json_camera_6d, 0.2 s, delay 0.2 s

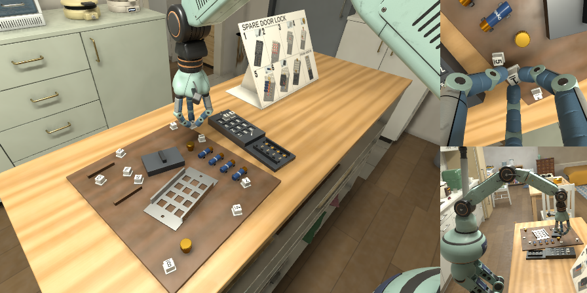R -77 -72 693, -4 78 63, -96 -21 20, 15, tips 0 -16 146, 13 7 146, -14 8 146. Base. Camera 467, 4 -77 -63
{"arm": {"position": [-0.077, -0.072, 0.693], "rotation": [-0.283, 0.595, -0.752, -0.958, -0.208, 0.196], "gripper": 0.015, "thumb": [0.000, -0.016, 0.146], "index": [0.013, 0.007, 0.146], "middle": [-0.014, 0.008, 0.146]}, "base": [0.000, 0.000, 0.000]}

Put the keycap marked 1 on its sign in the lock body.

{"arm": {"position": [-0.008, -0.114, 0.759], "rotation": [-0.303, 0.592, -0.747, -0.952, -0.219, 0.212], "gripper": 0.000, "thumb": [0.000, -0.012, 0.144], "index": [0.007, 0.005, 0.144], "middle": [-0.007, 0.004, 0.143]}, "base": [0.000, 0.000, 0.000]}
